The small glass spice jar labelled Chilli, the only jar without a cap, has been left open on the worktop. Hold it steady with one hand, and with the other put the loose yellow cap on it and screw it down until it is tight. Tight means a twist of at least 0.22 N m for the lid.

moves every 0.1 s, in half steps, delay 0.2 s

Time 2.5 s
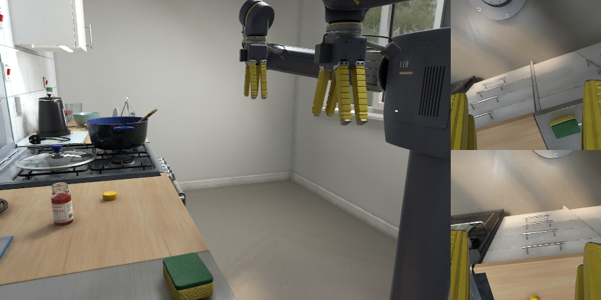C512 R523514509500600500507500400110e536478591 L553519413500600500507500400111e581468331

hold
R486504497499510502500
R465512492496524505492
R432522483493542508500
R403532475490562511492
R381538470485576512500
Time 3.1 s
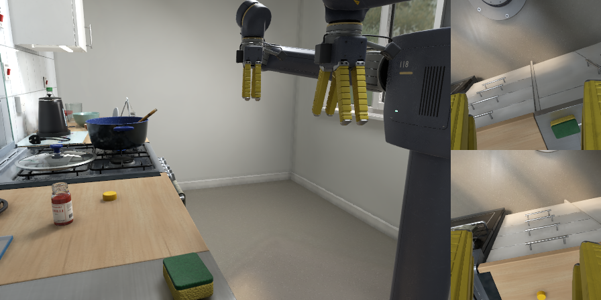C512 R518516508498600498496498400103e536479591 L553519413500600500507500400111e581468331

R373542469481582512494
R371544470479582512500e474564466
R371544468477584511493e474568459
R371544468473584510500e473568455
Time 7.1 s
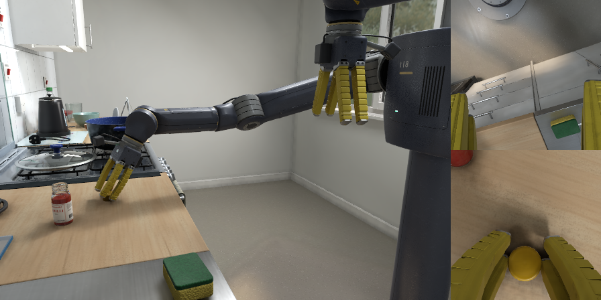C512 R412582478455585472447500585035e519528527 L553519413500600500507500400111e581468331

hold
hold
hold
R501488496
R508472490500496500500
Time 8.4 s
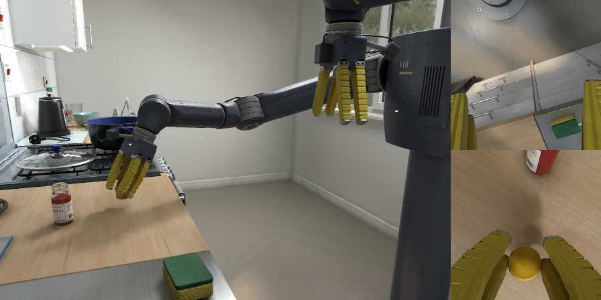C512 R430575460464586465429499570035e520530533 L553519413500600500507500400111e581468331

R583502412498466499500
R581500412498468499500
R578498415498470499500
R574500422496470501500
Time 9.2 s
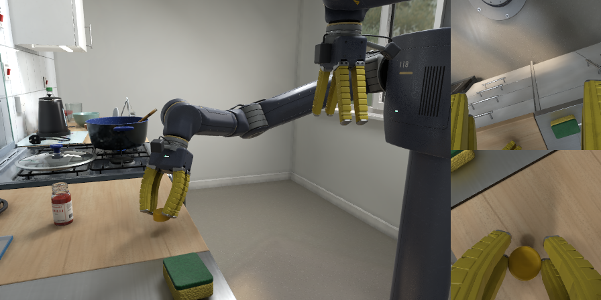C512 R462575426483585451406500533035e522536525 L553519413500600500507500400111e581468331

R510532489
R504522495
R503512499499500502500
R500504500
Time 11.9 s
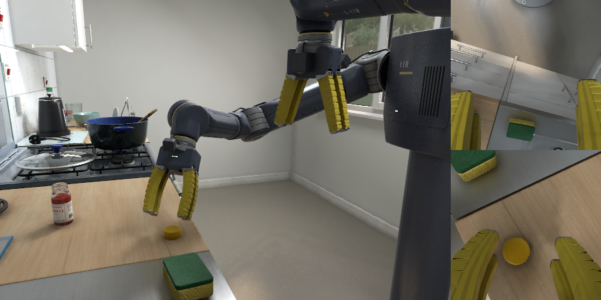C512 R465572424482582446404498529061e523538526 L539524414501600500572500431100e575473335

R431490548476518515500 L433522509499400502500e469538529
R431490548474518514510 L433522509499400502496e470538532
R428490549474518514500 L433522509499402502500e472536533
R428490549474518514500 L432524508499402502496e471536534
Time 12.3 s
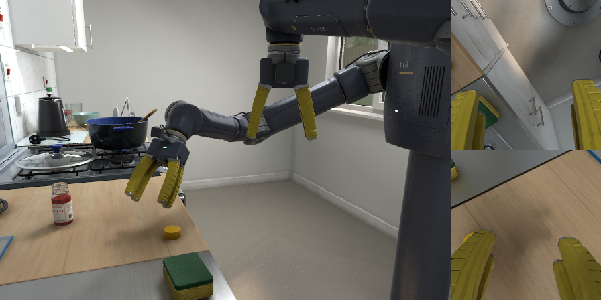C512 R452568434468571437409495540072e525543535 L525529416501600500600499496092e568481341

R429490547473516516500 L432522508499400502500e472538537
R427492545471516516505 L433524509500400500495
R424494542471518516500 L433524509499400502500
R424498535472522514500 L432522508499400502496
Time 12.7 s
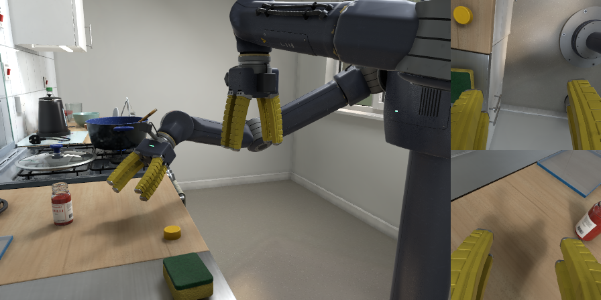C512 R437566444454554429414495551075e529549539 L511533417501600500578499562085e562489349

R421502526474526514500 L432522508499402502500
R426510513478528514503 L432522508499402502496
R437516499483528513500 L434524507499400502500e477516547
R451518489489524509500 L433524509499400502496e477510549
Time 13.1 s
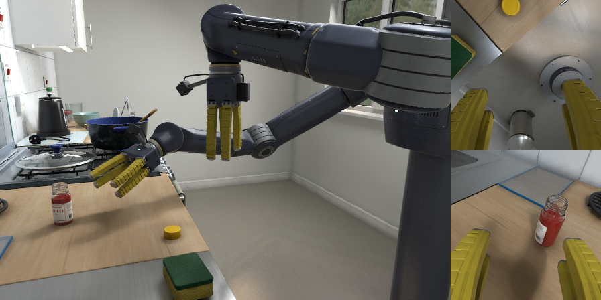C512 R419566451437534430425499567081e532555533 L495539419501600500510500600075e555497360

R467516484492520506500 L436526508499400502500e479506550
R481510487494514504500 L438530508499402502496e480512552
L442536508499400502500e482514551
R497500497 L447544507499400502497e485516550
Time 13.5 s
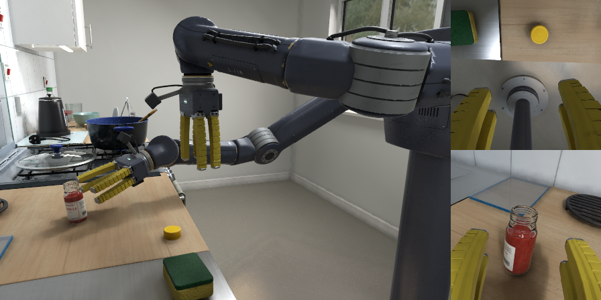C512 R412570449427526437435500576081e533557523 L482544421501600500442500581069e551499371

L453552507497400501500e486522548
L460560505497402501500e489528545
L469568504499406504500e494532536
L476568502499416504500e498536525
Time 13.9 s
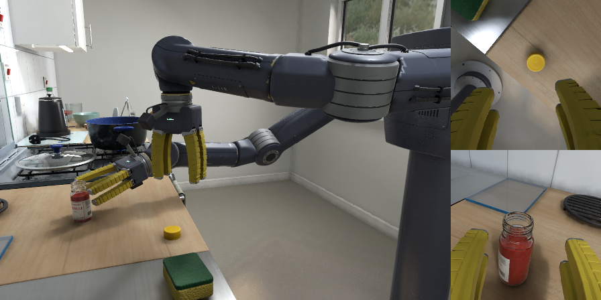C512 R411570448426526438436500577081e533557522 L472555422501600500403501523066e547503382

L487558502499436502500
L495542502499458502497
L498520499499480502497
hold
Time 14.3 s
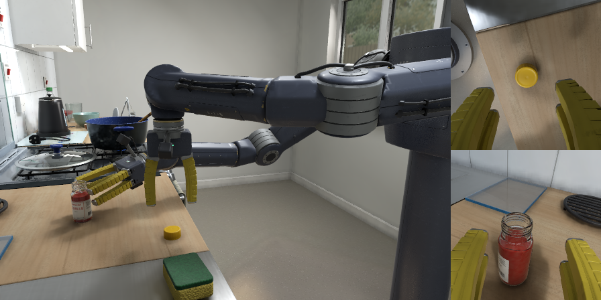C512 R411570449426526438436500577081e533557522 L469566422501600500402501478066e547508386

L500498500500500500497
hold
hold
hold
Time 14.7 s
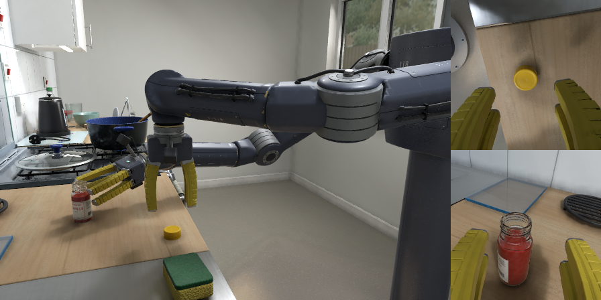C512 R411570448426526438436500577081e533557522 L469568422500600500404500473064e547510386

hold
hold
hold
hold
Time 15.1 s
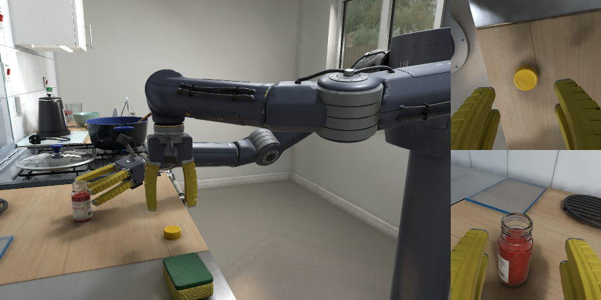C512 R411570448426526438436500577081e533557522 L469568422500600500404500473064e547510386

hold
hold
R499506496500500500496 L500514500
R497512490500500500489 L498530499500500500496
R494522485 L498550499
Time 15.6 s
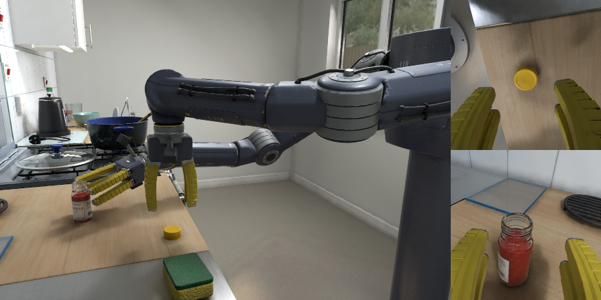C512 R411570448426526438436500577081e533557522 L469568422500600500404500473064e547511386

R493524483500502500485 L498560499500500500492
R495524484 L502560501
R495520484500502500493 L501550498500500500497
R495516490 L501536498
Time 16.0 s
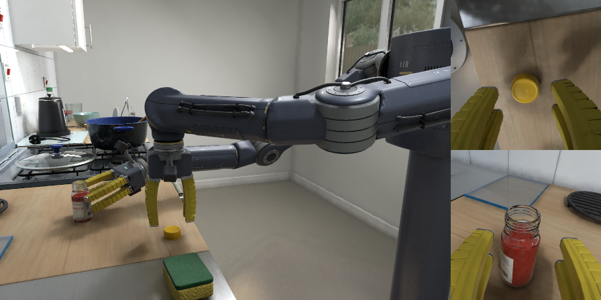C512 R410575445426526438436500577067e533556517 L469579422500600500404500473057e548517389

R496510492 L500522500
L500510500
hold
hold
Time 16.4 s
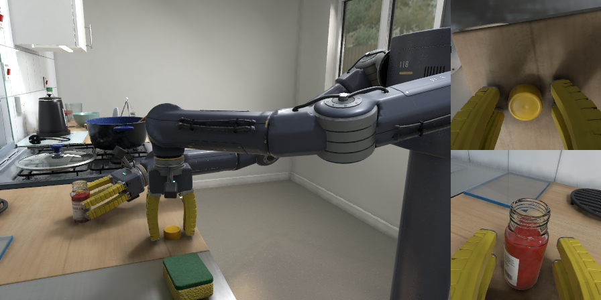C512 R409577443425526439437500577065e532555515 L469585422501600500404500473056e548520390

R500502500500500500460 L500500500500500500460
R500500500500500500460 L500500500500500500460
R500500500500500500460 L500500500500500500460
R500500500500500500460 L500500500500500500460
R500502500500500500460 L500500500500500500460
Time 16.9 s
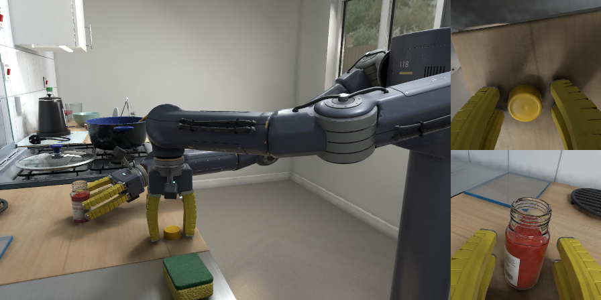C512 R409577443425526439437500577064e532555515 L469585422500600500404500473054e548520390

R500500500500500500460 L500500500500500500469
R500502500500500500490
R500502500500500500490
R500502500500500500490
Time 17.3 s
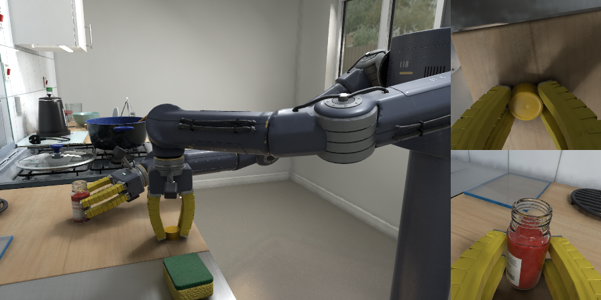C512 R409577443425526439437500577040e532555515 L469585422500600500404500473028e548520390

R500502500502500501490
hold
R500502500500500500500
hold
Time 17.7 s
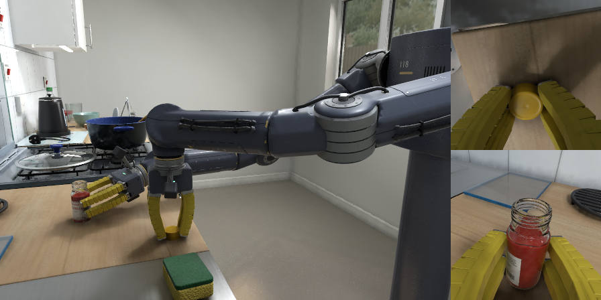C512 R410577443425526439437500577040e532555515 L469585422500600500404500473028e548520390

hold
hold
R505490498503498499500 L500488500
R518478491503494499500 L500472500500498500500
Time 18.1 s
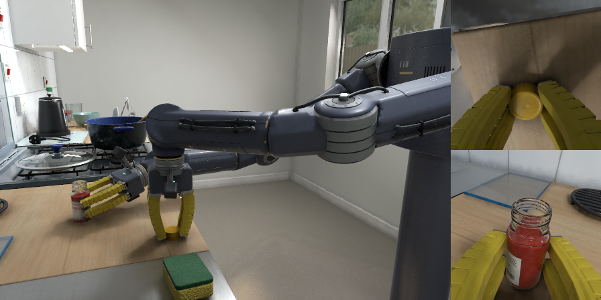C512 R410577443425526439437500577040e532555515 L469585422500600500404500473028e548520390

R545474480503486499500 L500450500499488502500
R573484466504478495500e521532537 L500436500500476500500
R590494459504472495500 L500432500500468500500e494454487
R598496455503470497500 L499436502501464498500e493450489
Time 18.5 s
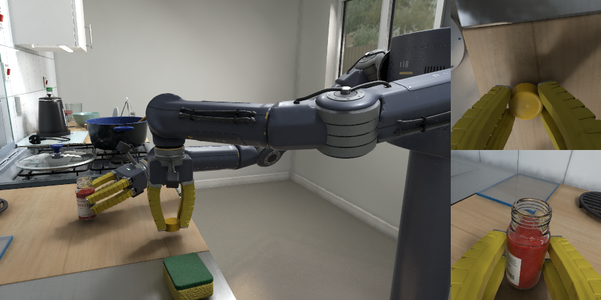C512 R416574441430528435432499573040e533557518 L469578422499600499405499468027e548517388

R600498456503468499500 L500440500500462500500
R600498456501468498500 L500442500500462500500
R600500456499466497500 L501448498500462500500
R598498455496468499500 L498452499501462498500
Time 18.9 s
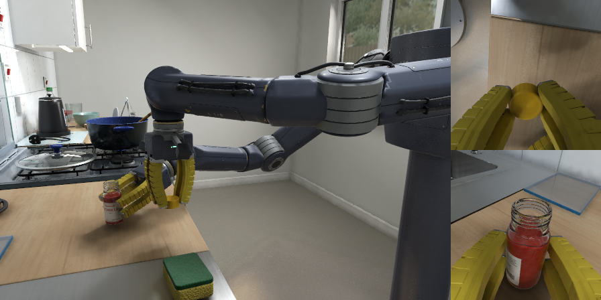C512 R435573432445532423419499558040e538564526 L469564422500600500417499444027e547508386

R590498459496470501500 L497462497501462498500
R583498463495472502500 L494468498500462500500
R572498468495476502500 L493478496500462500500
R562502473493480502500 L491486495500462500500
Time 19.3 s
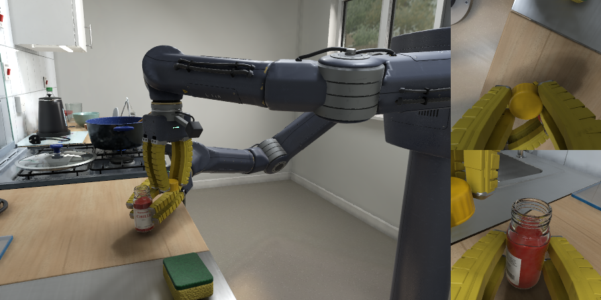C512 R455573424462530413408500540040e541567531 L468555422500600500435500424027e546503386

R545508480493486502500 L491494495500462500500
R531516485496490501500 L491498495499462502500
R518518491497494501500 L491502495499462502500
R508514496 L490504492500464500500
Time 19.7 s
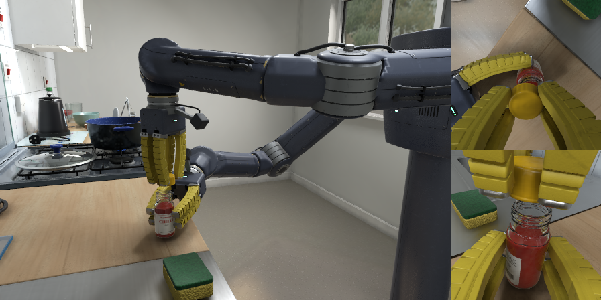C512 R467575418473526407404500528040e545571532 L466553421500600500461500408027e546501388

R502508501 L491504495500468500500
R500504500 L493502496500474500500
L494502498500480500500
L496500499500486500500
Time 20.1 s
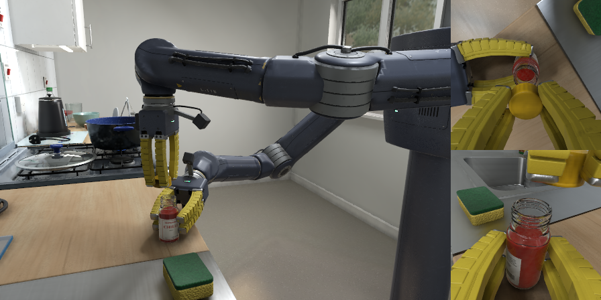C512 R468577418474525407404500527040e546572532 L465553420500600500482500402027e545501390

L498500499
hold
hold
hold
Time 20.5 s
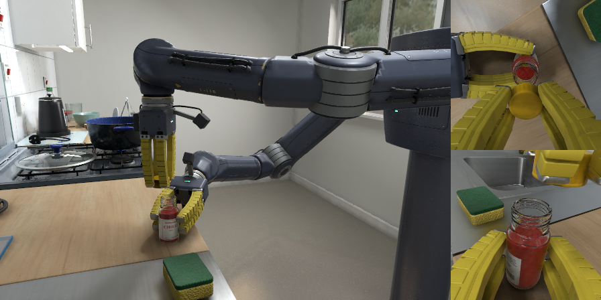C512 R468577418474525407404500527040e546572532 L464553419500600500490500400027e545501391

L500502500
L504506499500502500500
L507508498500504500500
L510508497500506500500
L509508499
L509508499500504500500
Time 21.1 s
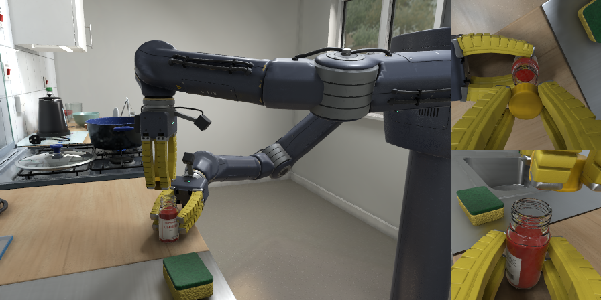C512 R468577418474525407404500527040e546572532 L465554419500600500489500401027e546502389

L507508498500504500500
L507508498501504498500
L507510498501504498500
L507510498500504500500
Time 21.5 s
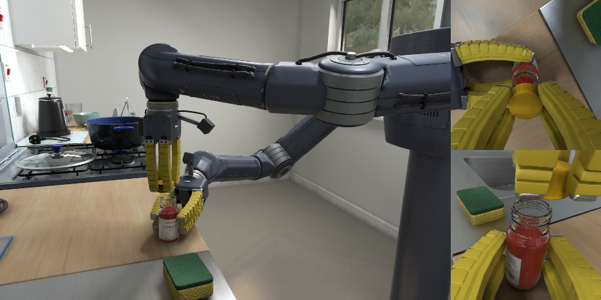C512 R468577418474525407404500527040e546572532 L467556419500600500485500401027e546504386

L504510499500506500500
L502510501
L500512500500504500500
L500512500500504500500
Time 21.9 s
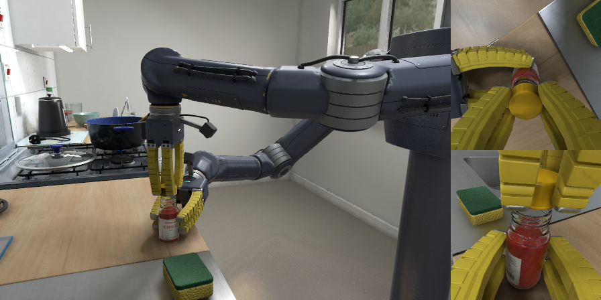C512 R468577418474525407404500527040e546572532 L468558418500600500482500402027e547506385

L500510500500504500500
L500510500500504500500
L500512500
L498512499500504500500
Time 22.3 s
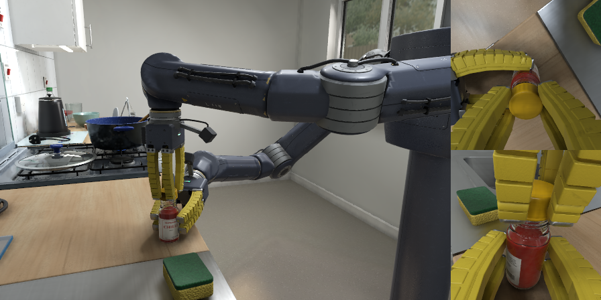C512 R468577418474525407404500527040e546572532 L468560419500600500479500402027e547507385

L500512500500504500500
L500512500500504500500
L500510500
R500500500500500500500 L500500500500500500500
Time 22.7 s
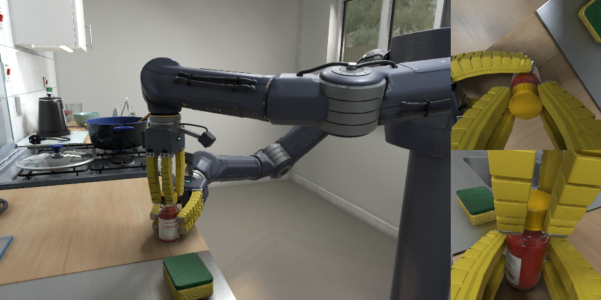C512 R468577418474525407404500527040e546572532 L468562419500600500477500403027e547508385

hold
hold
hold
hold
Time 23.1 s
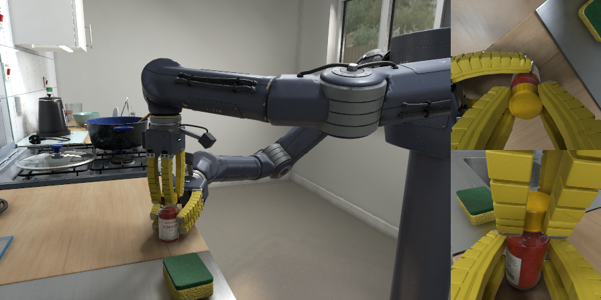C512 R468577418474525407404500527040e546572532 L468562419500600500476500403027e547508385

hold
L500500500500532500500
L500502500500568500500
L500502500500594500500
L500502500500606500500
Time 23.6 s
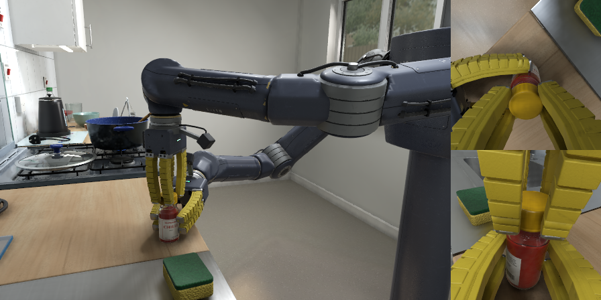C512 R468577418474525407404500527040e546572532 L468562419500600500462500407027e547508384

L500502500498614499500
L500502500498616499500
L500502500500616500500
L500502500500614500500
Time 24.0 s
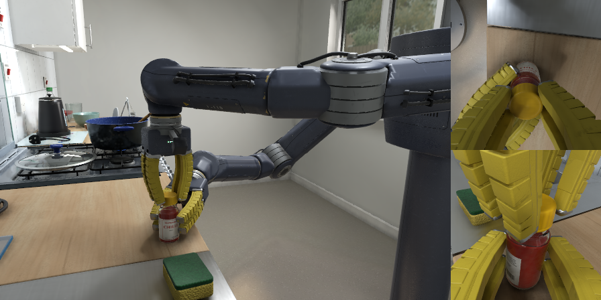C512 R468577418474526407404500527040e546572532 L468562419500600500409500459027e547504384

L500502500500614500500
L500502500500614500500
L500502500500616500500e501494498
L500502500500616500500
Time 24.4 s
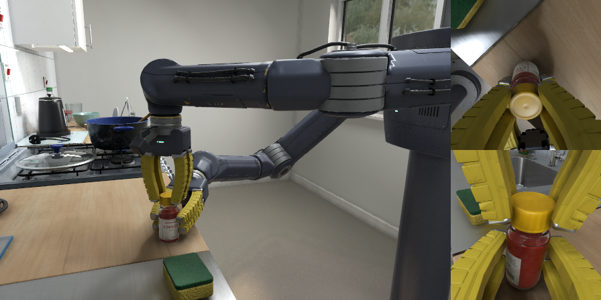C512 R468577418474526407404500527040e546572532 L468563419500600500408500538027e547501383

L500502500500614500500
L500502500500614500500
L500502500500616500500
L500502500501616498500
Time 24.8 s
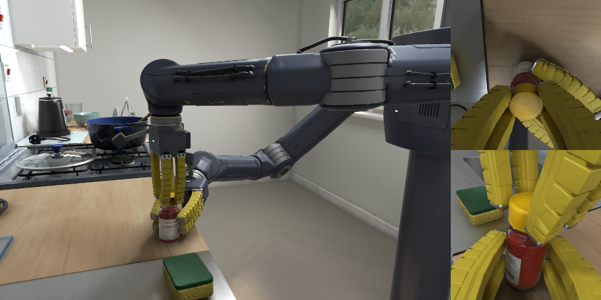C512 R468577418474526407404500527040e546572532 L468563419500600500465500594027e547499383

L500502500501616498500
L500502500500614500500
L500502500500614500500
L500502500500614500500
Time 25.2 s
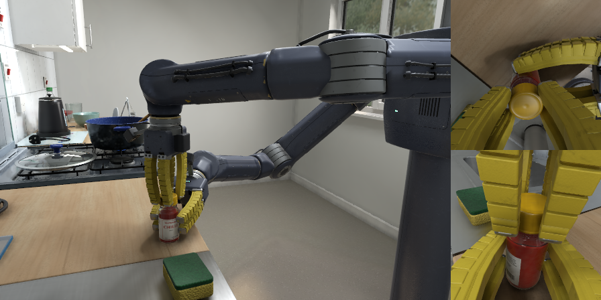C512 R468577418474526407404500527040e545572532 L468563419500600500545500589027e546496384

L500502500501610498500
L501502498501602498500
L501502498500590500500e501502498
L501502498500576500500
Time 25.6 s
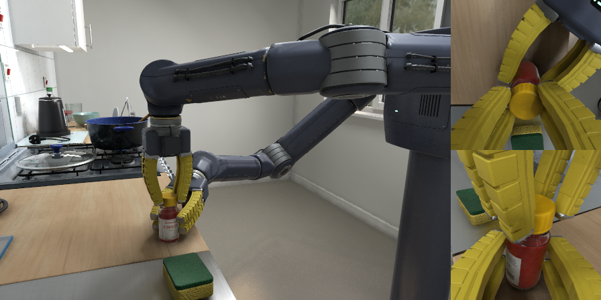C512 R468577418474526407404501527040e546572532 L468563419500600500595500531027e546494384

L501502498500560500500
L500502500498546499500
L500502500499530497500
L500502500501516498500
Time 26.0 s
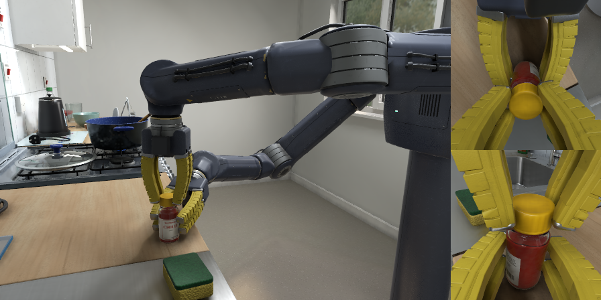C512 R468577418473526407404501528040e546572532 L468563419499600500598501479027e546493384

L501502498500510500500
L501502498500508500500
L501502498498508499500
L501502498498508499500
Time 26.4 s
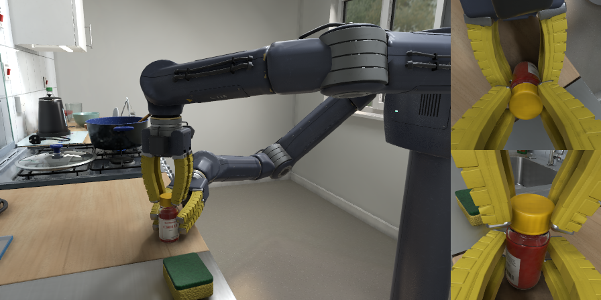C512 R468577418473526407404501528040e546572532 L468563419499600500596501471027e546493384

hold
hold
L500500500500500500500
hold
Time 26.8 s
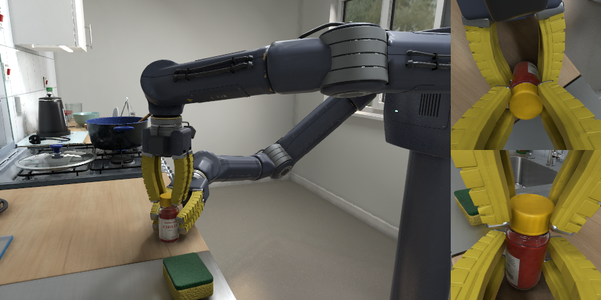C512 R468577418472526407404501529040e546572532 L468563419499600500595501469027e546493384

hold
hold
L500500500500502500534
hold
hold
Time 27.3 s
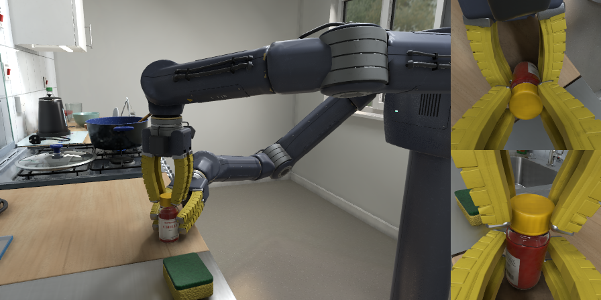C512 R468577418473526407404500528040e546572532 L468563419499600500596501471027e546493384

hold
hold
hold
L500500500500502500500
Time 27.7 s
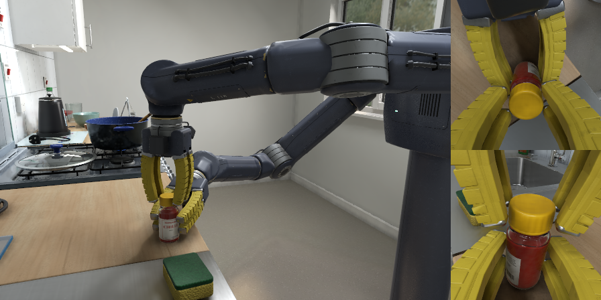C512 R468577418474525407404500527040e546572532 L468563419499600500595501470049e546493383

hold
hold
L500490500501504498500
L501476498
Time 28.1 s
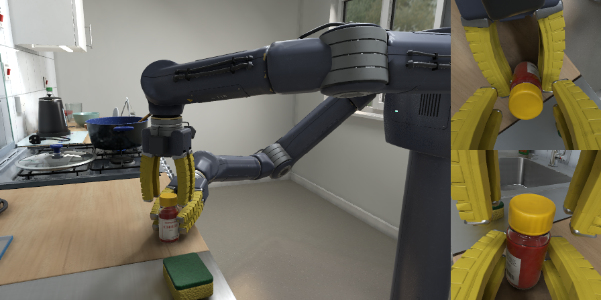C512 R468577418474525407404500527040e546572532 L468563419499600500595501469059e546493383

L505450498
L515426499500500500508
R495490502500502500500 L530414500
R485478506502504501500 L545420499500500500511
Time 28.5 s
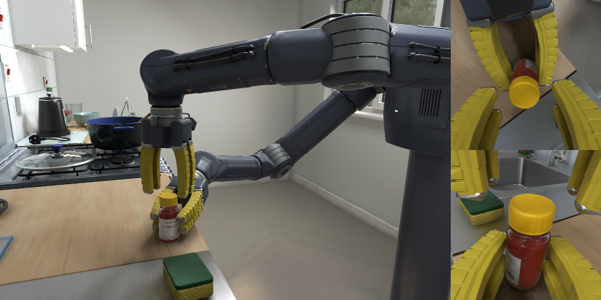C512 R468577418474525407404500527040e546572532 L469556418500600500595500468059e547490383

R458476517504512499500 L544440496
R431484529505520498500 L532458498
R408494540506526496500 L517480500
R401496542505528498500
